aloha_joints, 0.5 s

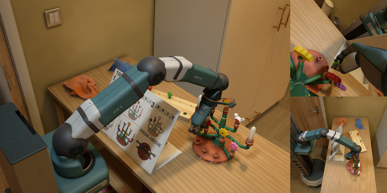R joints 10 54 67 86 168, 596 -103 116, 18 10 -98, -98 0 -18, 6, tips 15 37 124, 21 57 125, 4 57 125. Torso joints 638. Base. Camera -211 -673 1015, 52 60 -60, 76 -65 1
[0.175, 0.937, 1.174, 1.502, 2.930, 0.06, 0.015, 0.037, 0.124, 0.021, 0.057, 0.125, 0.004, 0.057, 0.125, 0.638, 0.000, 0.000, 0.000]

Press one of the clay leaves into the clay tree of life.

[0.172, 0.958, 1.160, 1.487, 2.933, 0.00, 0.016, 0.046, 0.121, 0.021, 0.050, 0.123, 0.004, 0.054, 0.124, 0.638, 0.000, 0.000, 0.000]
